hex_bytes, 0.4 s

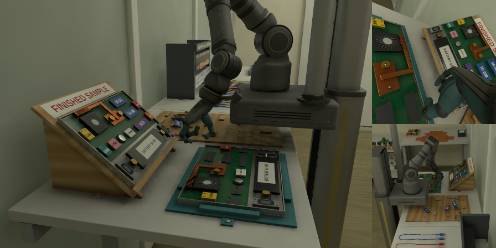R 33 298 793, 15 98 12, -96 18 -22, 20, tips 13 17 91, 14 62 91, 6 37 62. Base. Camera 1124, 0 30 95, 100 1 0

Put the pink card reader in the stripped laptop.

26A79B8486E17FB243C02800800800800800800800800800800800800
